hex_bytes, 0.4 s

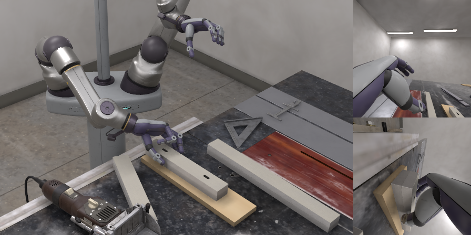R 16 1015 1322, 59 53 -61, 72 0 70, 60, tips 17 12 137, 26 88 138, 5 89 138, -11 28 82. L 120 772 1618, 18 45 -87, -75 63 17, 87, tips 17 1 137, 27 -102 139, 5 -104 138, -17 -104 134. Camera 1934, 2 55 84, 100 -4 0

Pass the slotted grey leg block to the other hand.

7DF8028DA8008008009548008BC8027F374480380074280280081982D82580899B5D581B9B553B7FF74580A7F684A8038008258017FF801800
